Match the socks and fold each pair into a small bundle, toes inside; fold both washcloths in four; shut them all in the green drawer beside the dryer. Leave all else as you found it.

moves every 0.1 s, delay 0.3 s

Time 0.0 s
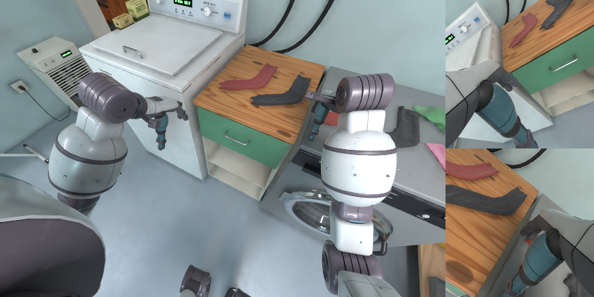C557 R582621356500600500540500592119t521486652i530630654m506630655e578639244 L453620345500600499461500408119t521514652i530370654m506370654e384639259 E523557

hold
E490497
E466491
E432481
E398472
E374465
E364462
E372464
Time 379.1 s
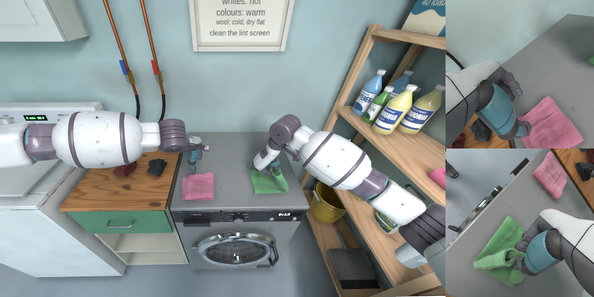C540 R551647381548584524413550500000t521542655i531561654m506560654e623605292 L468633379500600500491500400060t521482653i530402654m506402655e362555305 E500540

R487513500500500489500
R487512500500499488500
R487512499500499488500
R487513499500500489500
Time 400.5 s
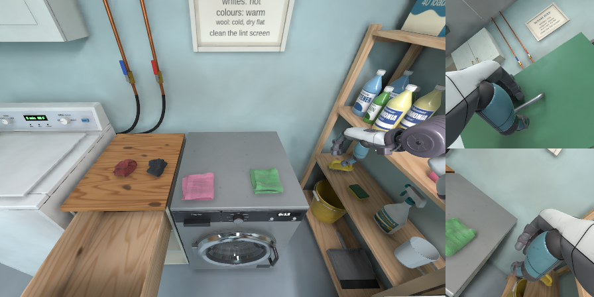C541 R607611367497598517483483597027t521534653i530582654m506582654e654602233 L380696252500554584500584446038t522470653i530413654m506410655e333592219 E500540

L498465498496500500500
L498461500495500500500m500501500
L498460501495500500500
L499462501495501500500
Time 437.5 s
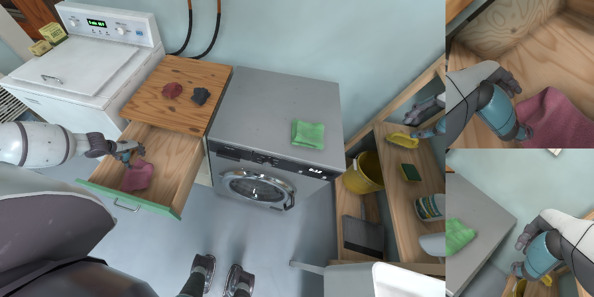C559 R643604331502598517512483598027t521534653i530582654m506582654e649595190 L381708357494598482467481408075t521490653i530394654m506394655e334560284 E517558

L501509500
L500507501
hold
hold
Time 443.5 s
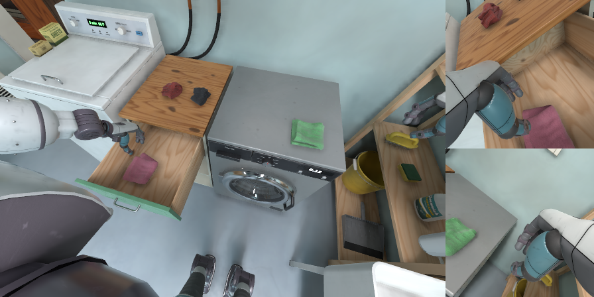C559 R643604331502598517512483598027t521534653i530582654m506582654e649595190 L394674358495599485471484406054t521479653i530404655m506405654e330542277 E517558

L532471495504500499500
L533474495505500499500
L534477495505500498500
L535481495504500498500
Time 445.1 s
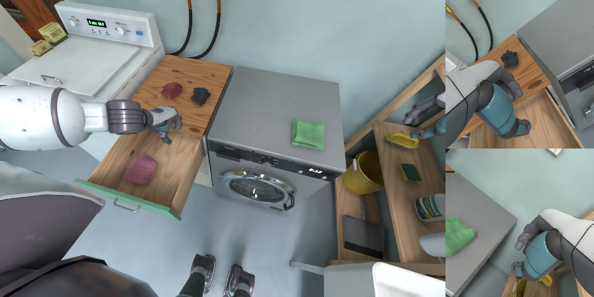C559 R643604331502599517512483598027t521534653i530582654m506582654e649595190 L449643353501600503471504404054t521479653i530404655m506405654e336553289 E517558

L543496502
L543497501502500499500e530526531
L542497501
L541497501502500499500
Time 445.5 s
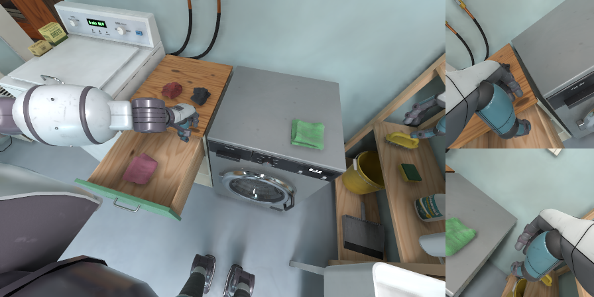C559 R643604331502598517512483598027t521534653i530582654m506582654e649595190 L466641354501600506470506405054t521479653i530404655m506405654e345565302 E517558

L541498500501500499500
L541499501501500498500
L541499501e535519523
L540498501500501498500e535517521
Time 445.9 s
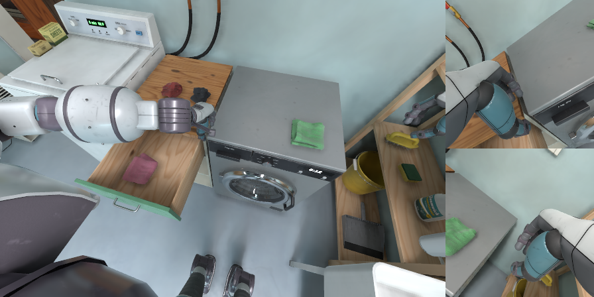C559 R643604331502599517512483598027t521534653i530582654m506582654e649595190 L483639354502600508471508405054t521479653i530404655m506405654e358576314 E517558

L541498501500501497500e534516520
L540500500500500497500e534518517
L541499501500500497500e536516517
L541498502500500497500e536514515
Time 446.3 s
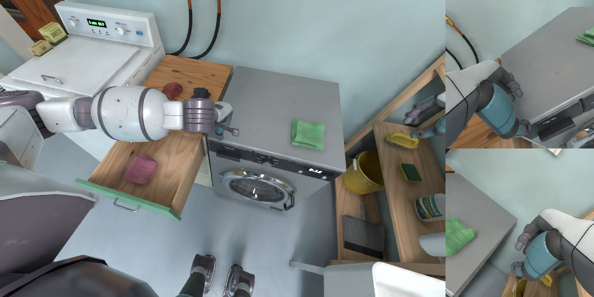C559 R643604331503598517512483598027t521534653i530582654m506582654e649595190 L500639355505600508471509405054t521479653i530404655m506405654e373584323 E517558

L541500501500501497500e536514514
L540499501500501497500e536513513
L540499500500500497500e536513511
L540500500500500497500e537512510
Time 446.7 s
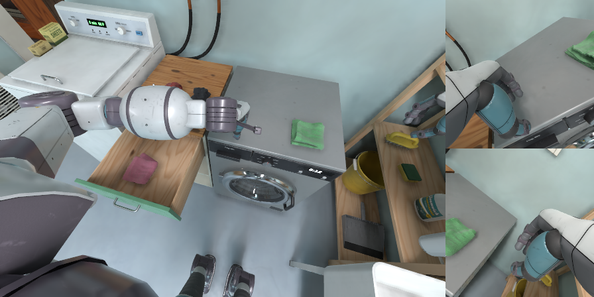C559 R643604331502599517512483598027t521534653i530582654m506582654e649595190 L516639355509599507471510405054t521479653i530404655m506405654e387591330 E517558

L541499499501500497500e537511509
L540500499500500497500e536511507
L540499498500500497500e536510506
L540500499500501497500e536508505
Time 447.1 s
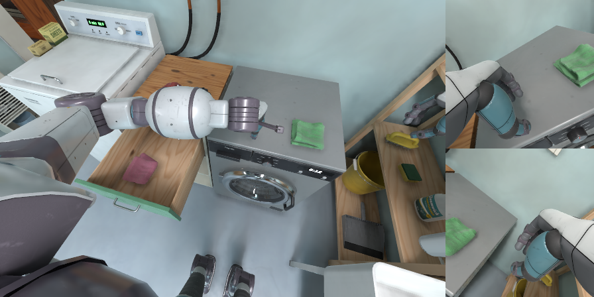C559 R643604331503598517512483598027t521534653i530582654m506582654e649595190 L533638355513599507471511405054t521479653i530404655m506405654e402596335 E517558

L540502498e537509505
L540503498500500498500e537508504
L539505497e538508502
L539506497500500498500e537507500
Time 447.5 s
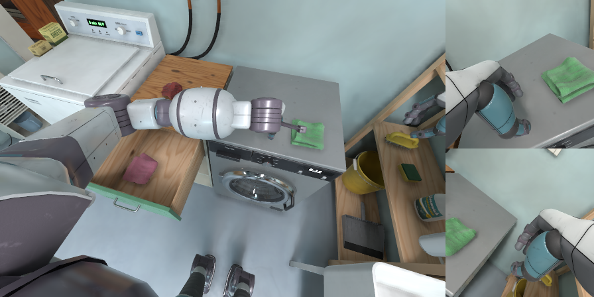C559 R643604331502599517512483598027t521534653i530582654m506582654e649595190 L549638355516598507471511405054t521479653i530404655m506405654e417600338 E517558

L539509496e536508498
L539511496e536508497
L536511496500500499500e533507496
L532510496500500498500e529506496
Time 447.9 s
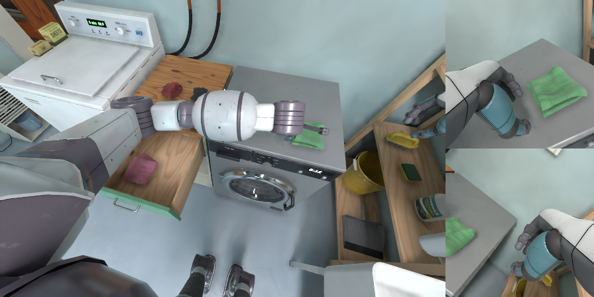C559 R643604331502598517512483598027t521534653i530582654m506582654e649595190 L565640354518598506471511405054t521479653i530404655m506405654e432603338 E517558

L525507497
L518505498
L510502499
hold
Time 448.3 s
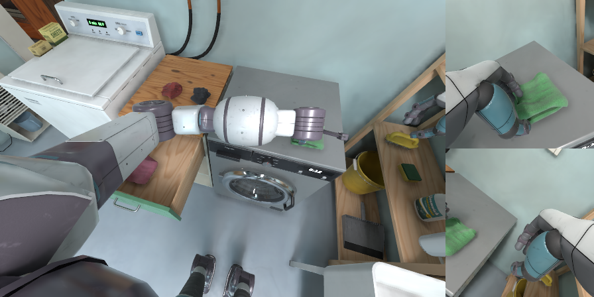C559 R643604331502598517512483598027t521534653i530582654m506582654e649595190 L580644352519598506471511405054t521479653i530404655m506405654e446605337 E517558

hold
hold
L501503500501500501500
L502506500501500504500
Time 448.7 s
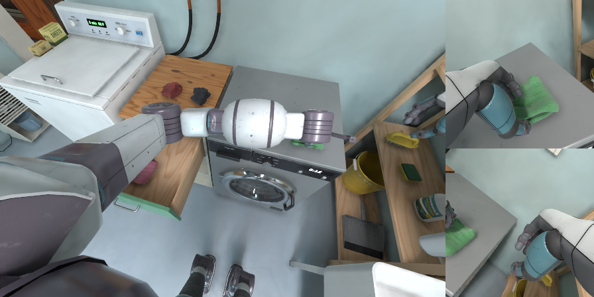C559 R643604331502598517512483598027t521534653i530582654m506582654e649595190 L585645352520598506471512405054t521479653i530404655m506405654e451606336 E517558

L503510500502499506500
L504511500503499508500
L504513500503499509500
L504513500503499509500
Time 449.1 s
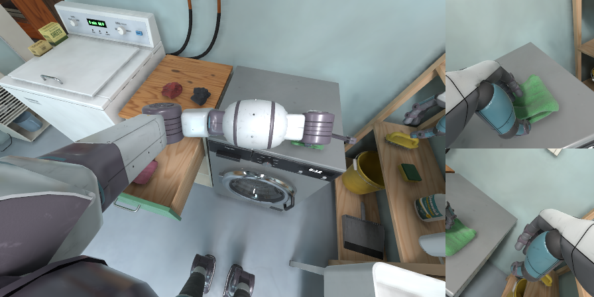C559 R643604331502598517512483598027t521534653i530582654m506582654e649595190 L585647352518598507471512405054t521479653i530404655m506405654e452607336 E517558

L502514500502499506500e512498500
L500513500501500503500
L499511500500500501500
L499508500
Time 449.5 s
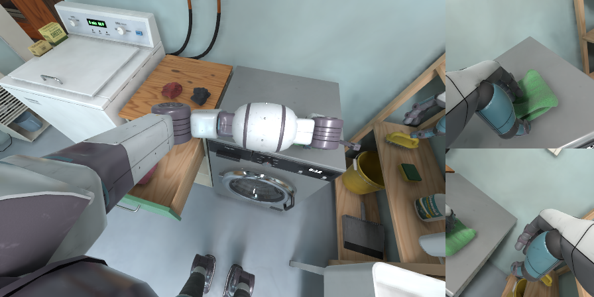C559 R643604331502598517512483598027t521534653i530582654m506582654e649595190 L586652352507599511471512405054t521479653i530404655m506405654e459606336 E517558

L500505500
Li500501500
hold
hold
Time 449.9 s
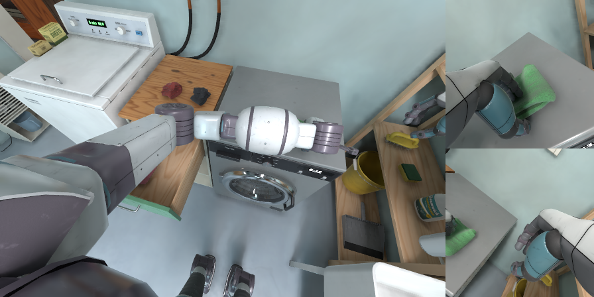C559 R643604331502598517512483598027t521534653i530582654m506582654e649595190 L586656352504599512470512405054t521479653i530404655m506405654e460606335 E517558

Li499501500
Lm500499501
L500503500
hold
Li500501500
hold
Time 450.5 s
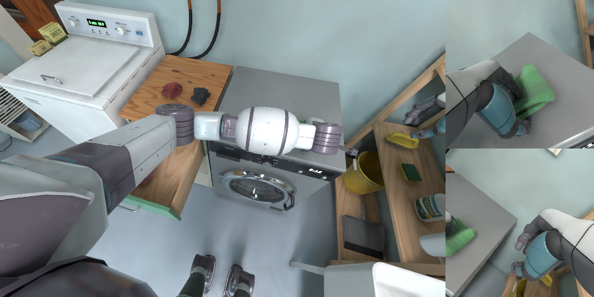C559 R643604331502598517512483598027t521534653i530582654m506582654e649595190 L586656352504599512470513405054t521479653i529405655m506405654e460607335 E517558

hold
L499502497
L498502494m499499500
L497502490
L496502487
L495502484
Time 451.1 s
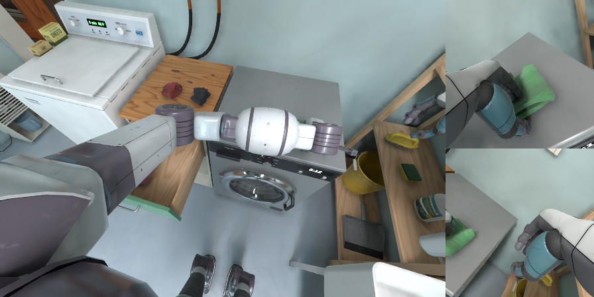C559 R643604331502598517512483598027t521534653i530582654m506582654e649595190 L586656352504599512470513405054t521479653i530404655m506405655e460607335 E517558

L494502482i501502500e498503498
L494503480m501501500e498503498
L494502480e498504497
L494503480500500500500i500502500e498506496
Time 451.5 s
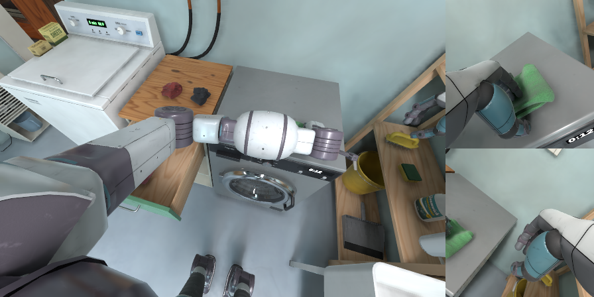C559 R643604331502598517512483598027t521534653i530582654m506582654e649595190 L584656347504599512470513405055t521479653i529404655m505404654e459608334 E517558

L494503481501500500500m500502501e498506496
L494504480503500499500e498507495
L494505480505500498500e498507495
L494507480508500496500m500502500
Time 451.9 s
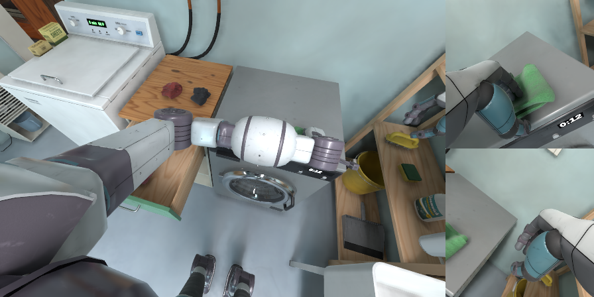C559 R643604331502598517512483598027t521534653i530582654m506582654e649595190 L582656340504599513471514405055t521479653i530405655m506404654e458610333 E517558

L494508482511501494500i500502500
L493509483513501492500
L493509485514502491500m500502499
L494510488514502490500e490508494
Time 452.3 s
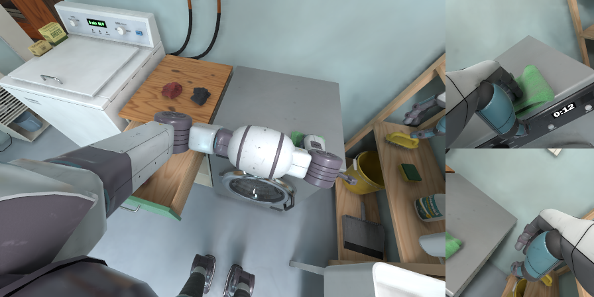C559 R643604331502598517512483598027t521534653i530582654m506582654e649595190 L580657333508598521471522407055t521479653i530405655m506404655e457612331 E517558

L496510490515503490500e492506495
L497509493515503490500e493506495
L498509494515503491500i499502499e494507495
L498509497514503491500m500503499e495506496
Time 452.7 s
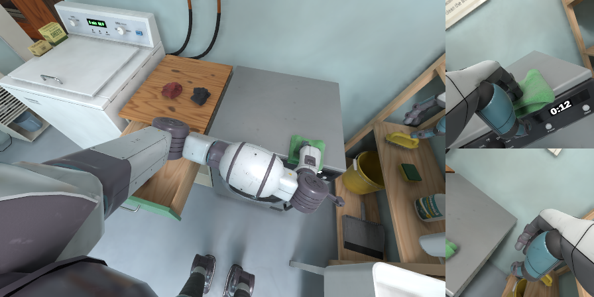C559 R643604331502598517512483598027t521534653i530582654m506582654e649595190 L578659328520590539473543414054t521479653i530405655m506404655e453616329 E517558

L498508498513503492500e496505496
L499507499511503493500m500504500e497503497
L499505500509503494500
L500504500507502496500
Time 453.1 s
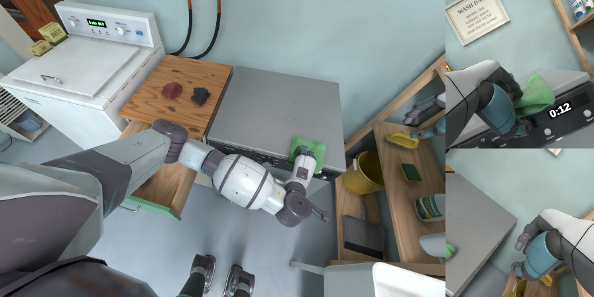C559 R643604331502598517512483598027t521534653i530582654m506582654e649595190 L578661326533576556477564426054t521479653i529405654m506404654e451619327 E517558

L500504500505502497500i501501500
Li501501501
hold
hold
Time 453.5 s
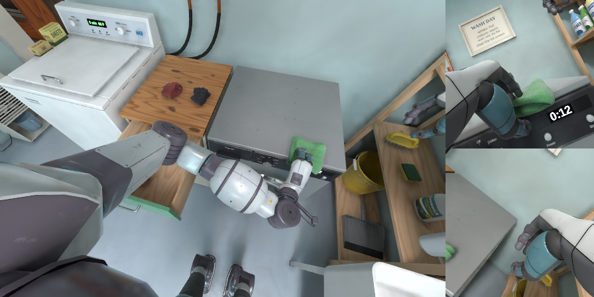C559 R643604331502598517512483598027t521534653i530582654m506582654e649595190 L578662327541565564480575437053t521479653i529406654m506405655e450620326 E517558

L500502500m500502500
Li500500499
Li500503500m500503500
L500501501t500496500i500506500m500505500
L500500501500500500500t500495500i500505500
L501498502i500506500m500506500
L501498502t500496500i500507499m500506499
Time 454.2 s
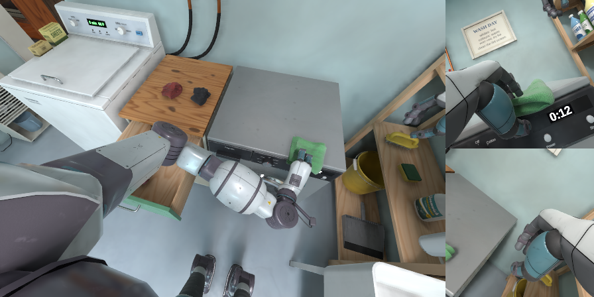C559 R643604331502598517512483598027t521534653i530582654m506582654e649595190 L578663327542563565481577439053t521479653i530406655m506405655e450620326 E517558

L501497502t500497500m500506499
L500497501t500497501i500506500m500506500
L500497501t500497500i500505500
L500497502t500496500i500505500m500505500
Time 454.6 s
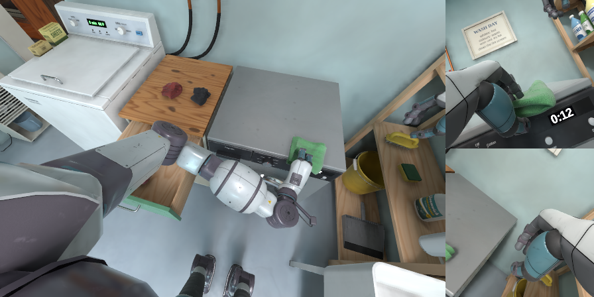C559 R643604331502598517512483598027t521534653i530582654m506582654e649595190 L578661327542562566481577439042t521474653i530412655m506410655e450620326 E517558

L501497502t500494500i500506500m500506500
L501496502i500506500m500506500e502496504
L501496502t500495500i500506500m500506500
L501496502t500495499i500507499m500507499
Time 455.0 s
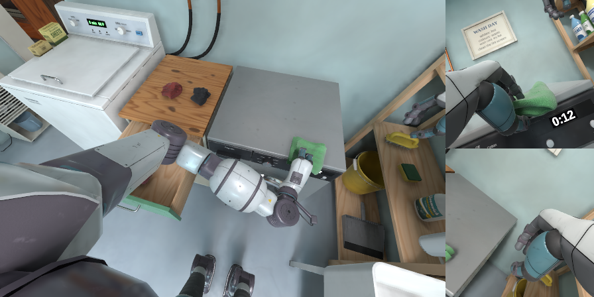C559 R643604331502598517512483598027t521534653i530582654m506582654e649595190 L578660328542563566481577439034t522471653i530417655m506415655e450619327 E517558

L500497502t500495499i500507499m500507499
L500497501t500495500i500507500m500506500
L500497501i500506500m500506500
L501497501t500495500i500507499m500506499
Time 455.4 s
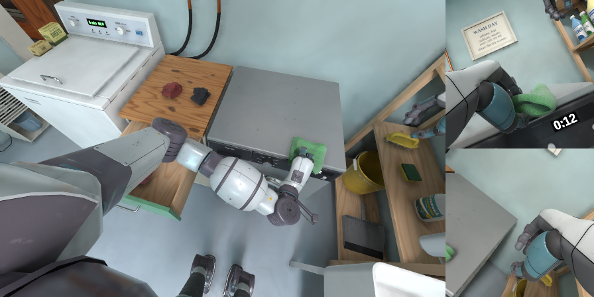C559 R643604331502598517512483598027t521534653i530582654m506582654e649595190 L578658328542563565481577439022t522465653i530423655m506421655e450618328 E517558

L501496502t500493499i500509499m500507499
L501496502t500497499m500507499
L500497502i499503499
L500498502m500507499
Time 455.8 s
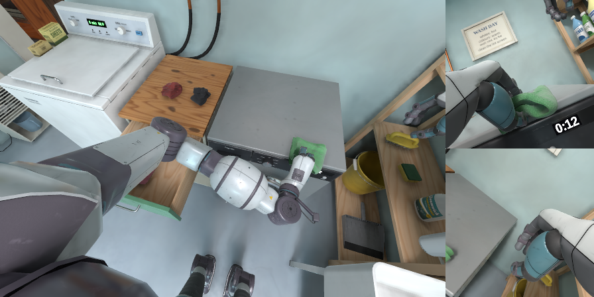C559 R643604331502598517512483598027t521534653i530582654m506582654e649595190 L578657329542563566481577439016t521464654i530428655m506427655e450617328 E517558

Lm500507499
Lm500507499
Lt501494499i500504499m501502499
Lt501490498i500507498m501503498
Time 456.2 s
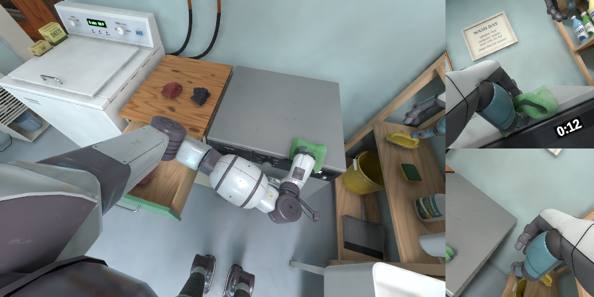C559 R643604331502598517512483598027t521534653i530582654m506582654e649595190 L578656330542563565481577439015t521466654i530429655m505432656e450617329 E517558

Lt501486497i500509497m501504497
Lt501485497i500509497
Lt501486497
hold
Lm500506497
L500499500499500500500
L501495500498500501500
L501491501496499502500
L501486502494499503500e500492506
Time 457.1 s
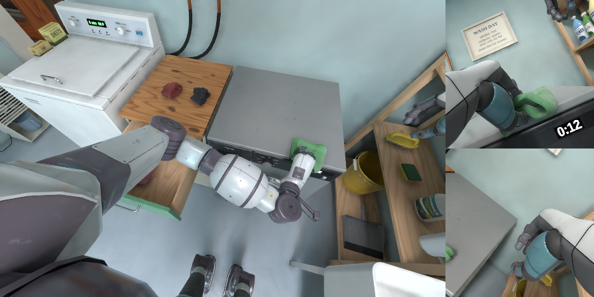C559 R643604331502598517512483598027t521534653i530582654m506582654e649595190 L578656330542563565481577439012t521464654i530431655m506432655e450617329 E517558

L500483503492499503500e499490508
L500480504491499504500e499489509
L500480503490499505500e499491507
L500480503490499505500e500491507
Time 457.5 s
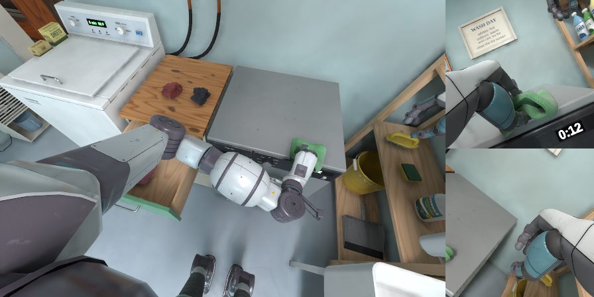C559 R643604331502598517512483598027t521534653i530582654m506582654e649595190 L579653330540567562480573435012t521464654i530431655m505433655e449615330 E517558

L499480503490499505500e500490507
L497481504489499505500e499490507
L496479505490499505500e499489508
L494479504490499505500e499490507
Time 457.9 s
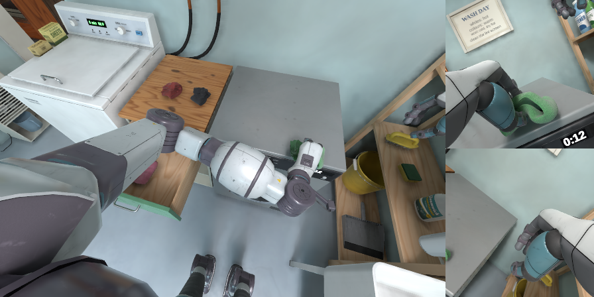C559 R643604331502598517512483598027t521534653i530582654m506582654e649595190 L579645331535577553476563426011t521464654i530431655m506433655e449611333 E517558

L493480504490499505500e499490507
L492480505490499505500e498490507
L491482505490499505500e497490506
L490485505490499506500e497491505
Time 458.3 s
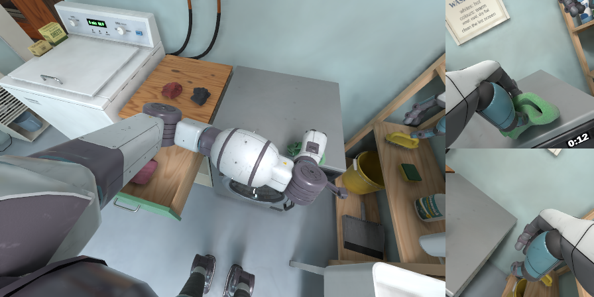C559 R643604331502598517512483598027t521534653i530582654m506582654e649595190 L577638332529586542473550417011t521464654i530431655m506434654e449607336 E517558

L490486505490499506500e497491505
L489490505489499505500e496493504
L488493504490499505500
L487496504492499504500
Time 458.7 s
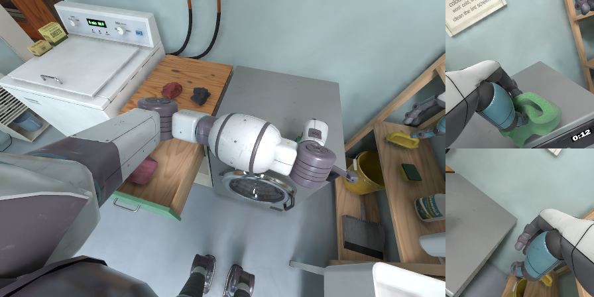C559 R643604331502598517512483598027t521534653i530582654m506582654e649595190 L573631334522593530472536411011t521465654i530432655m506434654e447603339 E517558

L486498504494499503500
L483500504496499503500
L480500504497500503500
L478500504497500502500e479495502
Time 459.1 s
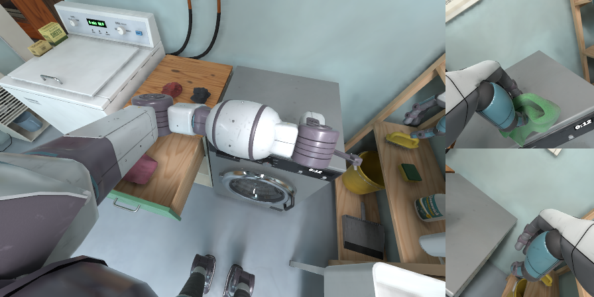C559 R643604331502598517512483598027t521534653i530582654m506582654e649595190 L568628335515597518471522407011t520465654i530432655m506434654e444601340 E517558

L477500505497500502500e477494502
L474500506497500502500e475494501
L472501506497500503500e473496500
L471501506496499503500e471495499
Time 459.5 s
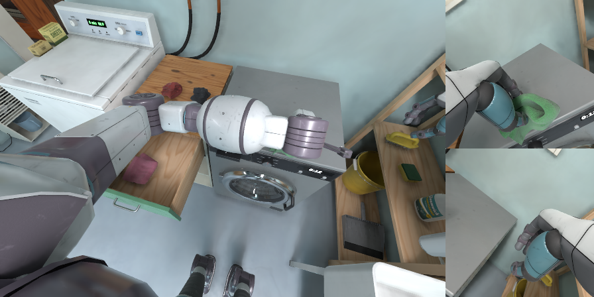C559 R643604331502598517512483598027t521534653i530582654m506582654e649595190 L560628336512598513470516406011t520465654i530432655m506434654e438600340 E517558

L470501506e470494498
L468501506497500502500e467493497
L467502506497500502500e465494496
L467500507496500502500e465492495
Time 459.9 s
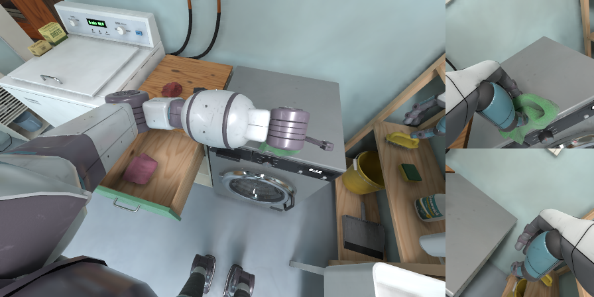C559 R643604331502598517512483598027t521534653i530582654m506582654e649595190 L549628338509599509470511405011t520465654i530432655m506434654e427598340 E517558

L466500507496500503500e465491494
L465502506497500503500e465490493
L466501506497500502500e464489493
L466501506497500502500e464489491
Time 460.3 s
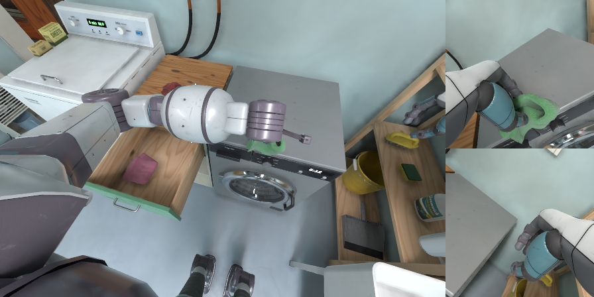C559 R643604331502598517512482598027t521534653i530582654m506582654e649595190 L536629341506600506470507405011t520465654i530432655m506434654e413596339 E517558

L466501507496499502500e465488490
L466501506497499502500e466487489
L471502505497500502500
L483502503
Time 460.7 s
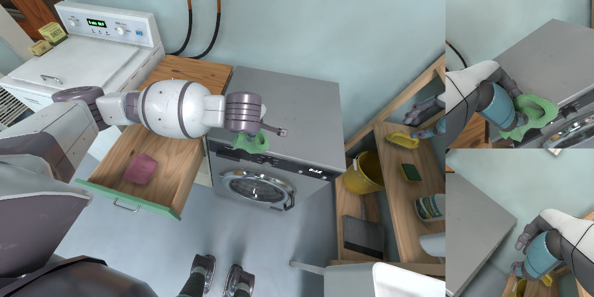C559 R643604331502598517512483598027t521534653i530582654m506582654e649595190 L522629343503600501470502405011t520465654i530432655m506434654e399592336 E517558

L495500502499500501500
L501500500
hold
hold
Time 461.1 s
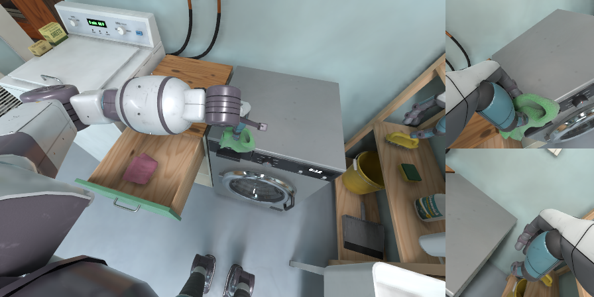C559 R643604331502598517512483598027t521534653i530582654m506582654e649595190 L511630345501600498470498405011t520465654i530432655m506434654e387587332 E517558

hold
hold
L488500502499500501500
L476501504498500502500
